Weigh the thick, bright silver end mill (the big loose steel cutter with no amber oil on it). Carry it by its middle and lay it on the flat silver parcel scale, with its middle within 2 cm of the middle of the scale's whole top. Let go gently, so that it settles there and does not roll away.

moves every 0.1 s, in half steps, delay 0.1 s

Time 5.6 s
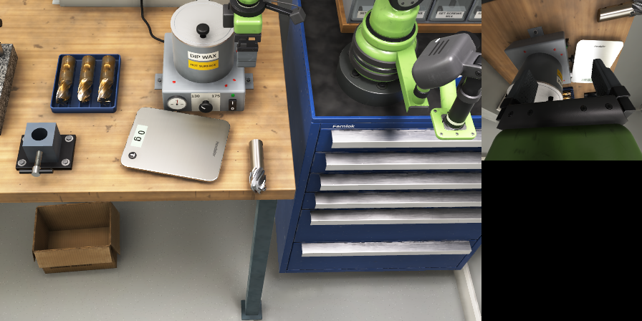C556 R502738481500600500504500400094

hold
R503504494500506498500
R504510484501516496496
R508516471499528494500
R512522461499540492500
R514526456497546490500
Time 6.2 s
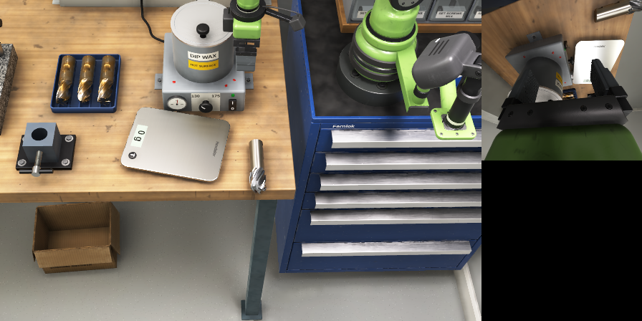C556 R503739478502600500494500400090

R515528454498548488495
R515530454498548488500
R515530454496548487500
R515532454495548489500
R515532454493548489496
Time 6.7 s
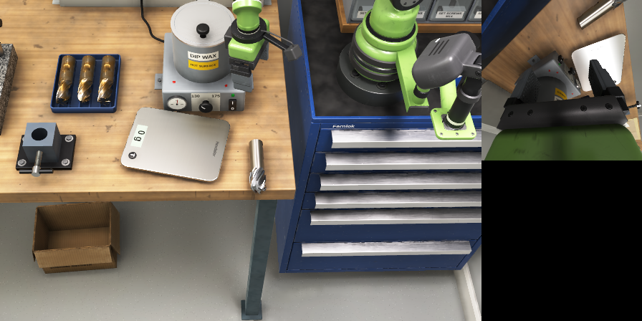C556 R506746467511599495457500410085

R513534453493548491500
R513534453493548491497
R512534455493548491500
R512534455491548491500
R510536457491548493500
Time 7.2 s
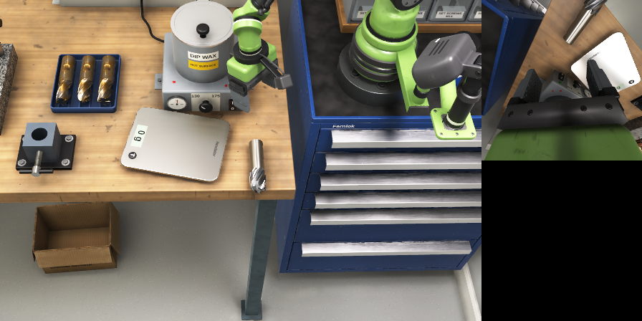C556 R509753459514598487431500427078

R510540459489548492496
R508540461489548494500
R507542463489548494497
R507542465491548495500
R505544466489548494500
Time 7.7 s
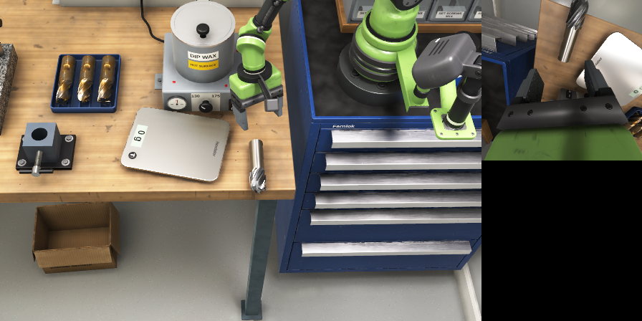C556 R511762449512596474409500458071

R504546470488548496500
R502548472488548498497
R501544478490544499500
R500536484492536499500
R499524492494524499500
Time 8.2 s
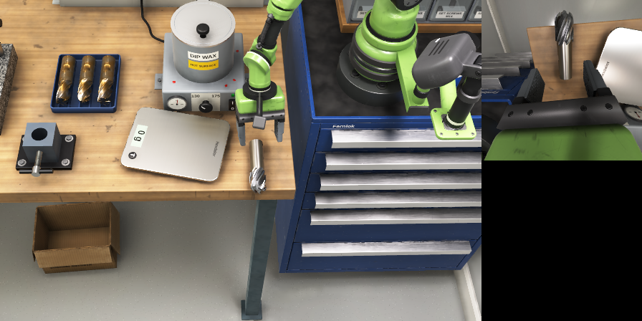C556 R511771444504593464401500489068

hold
hold
hold
hold
R499516494500500500496
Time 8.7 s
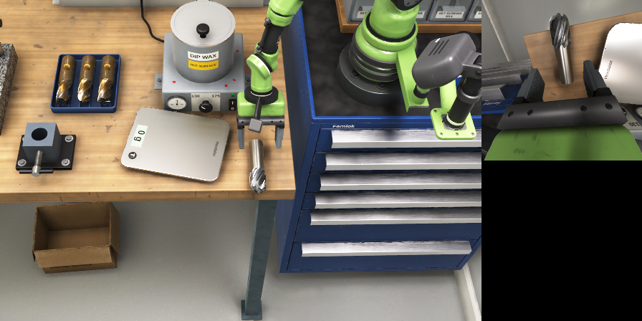C556 R511773443502593463400500495068

R498532486500502500491
R499552480
R499558476500502500496
R499556478
R499548480
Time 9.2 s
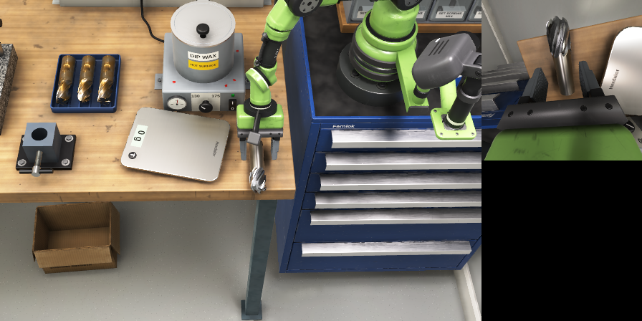C556 R511781440502593463400500496055

R498536486
R499524490
hold
R500506498
hold
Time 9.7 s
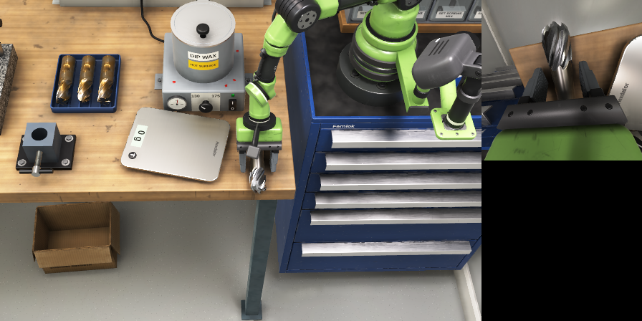C556 R511787438502593463400500496055

R500500500500500500460
R500500500500500500460
R500500500500500500460
R500500500500500500469
hold
hold
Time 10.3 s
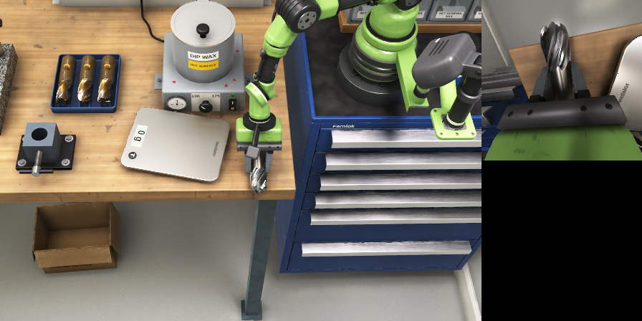C556 R511787438502593463400500496032

R493478503
R481458505500502502500
R449436515500512502500
R417426527500522500500
R387438539500532500500
R370456546500540500500
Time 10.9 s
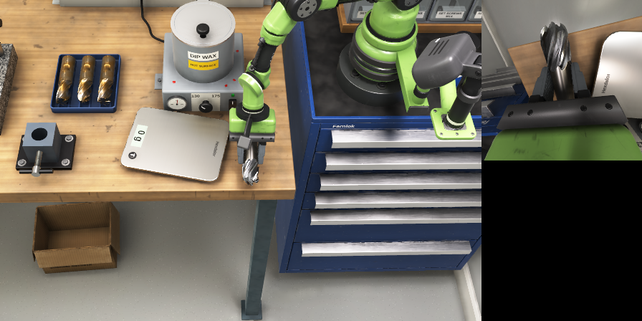C556 R504780440500593463400500501032

R364482547500544500500
R364496547500544500500
R377508543500536502500
R394514537500526502500
R419518529500516502500
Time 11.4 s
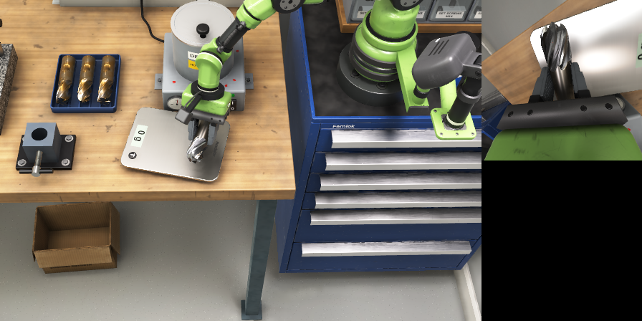C556 R475776450489593464405501531032

R443516520
R468510512
hold
R494498501
hold
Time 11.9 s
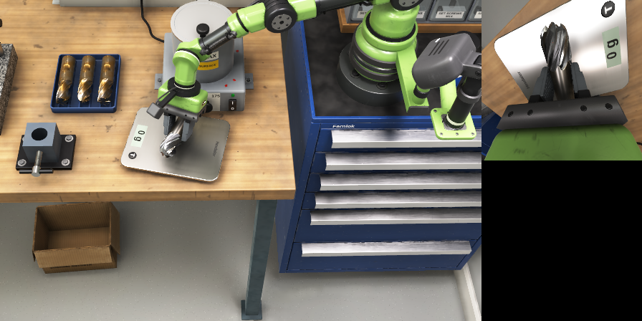C556 R466779453487593465407500536032

hold
hold
R498504500
R498510500
R500514500
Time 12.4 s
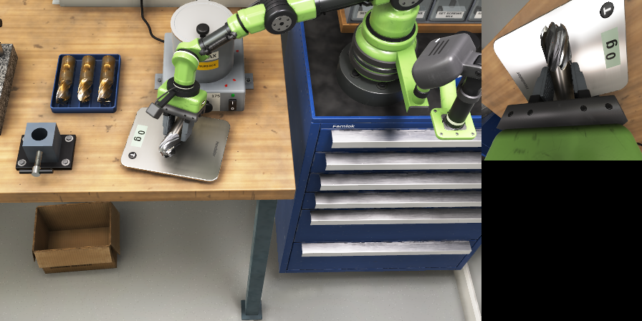C556 R466779453487593465407500536032

R498512500
R498510500
R498506500
R500504500
hold
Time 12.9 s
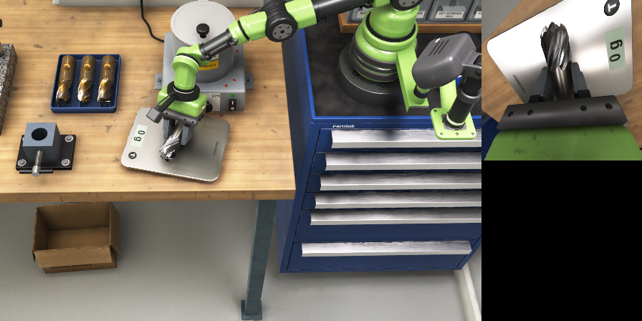C556 R466783453487593465406500535032

hold
R498504500500502500516
hold
hold
hold
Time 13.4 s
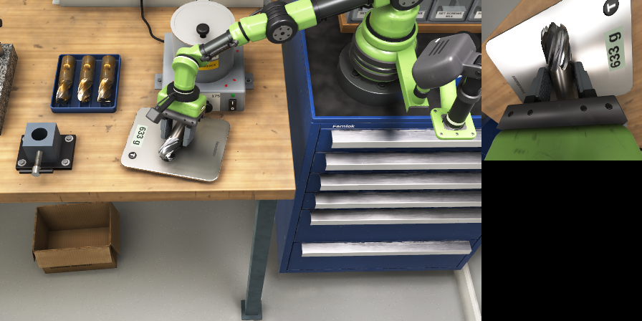C556 R465783453486593465407500536048

R502498500500500500506
R502488502
R503472505500498500514
R507446507
R513422510500500500518
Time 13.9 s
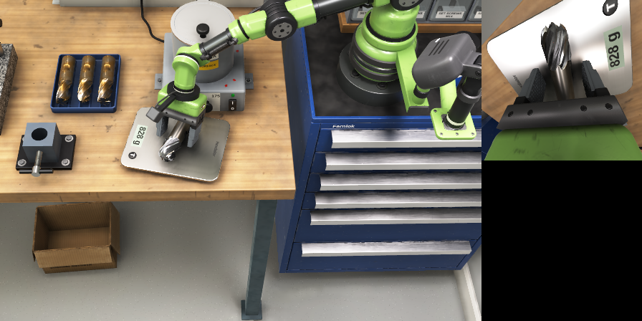C556 R466781453486593465407500536068

R521400509
R527390508500500500508
R527402506
R524426503
R516458500500500498500
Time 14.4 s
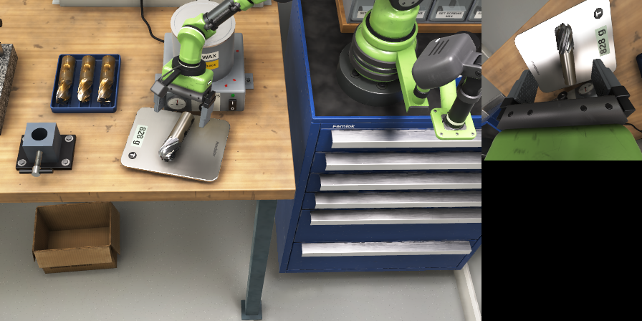C556 R470762455486593465407499536094

R508480499
hold
hold
hold
hold
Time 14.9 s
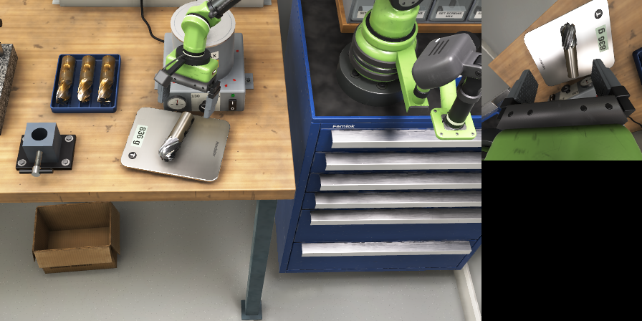C556 R472757455487593465407500536094

hold
hold
hold
hold
hold
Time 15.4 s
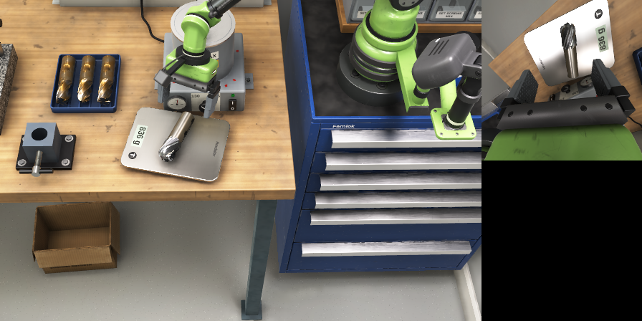C556 R471757455487593465407500536094

hold
hold
hold
hold
hold
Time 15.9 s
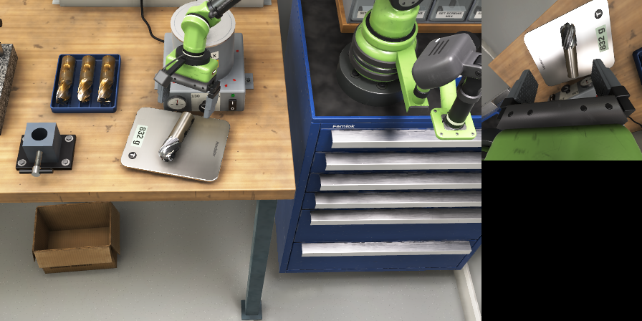C556 R471757455487593465407500536094

hold
hold
hold
hold
hold
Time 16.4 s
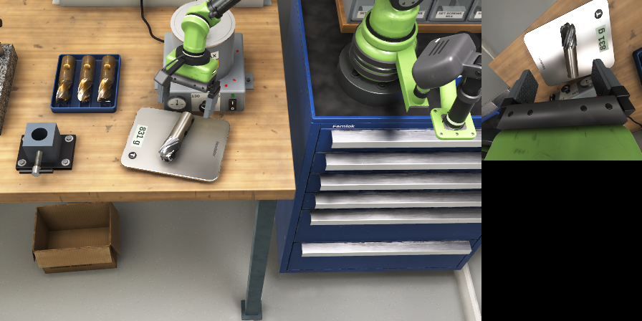C556 R471757455487593465407500536094

hold
hold
hold
hold
hold
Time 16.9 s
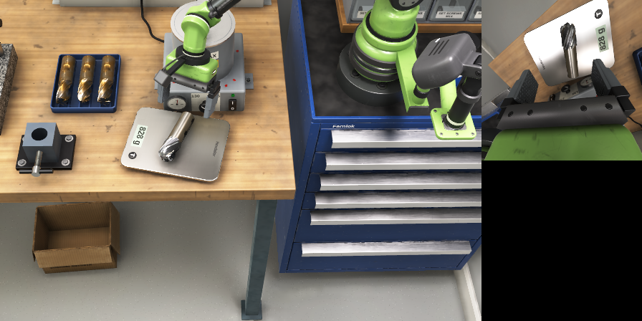C556 R471757455487593465407500536094

hold
hold
hold
hold
hold
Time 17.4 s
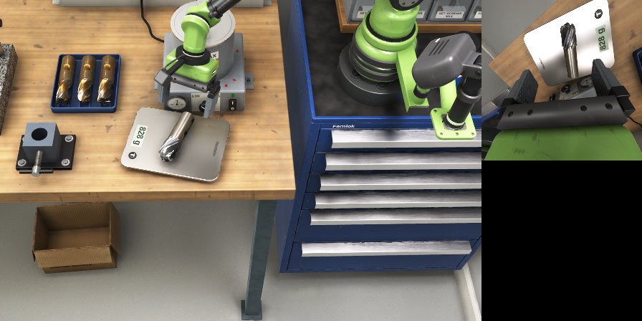C556 R471757455487593465407500536094

done
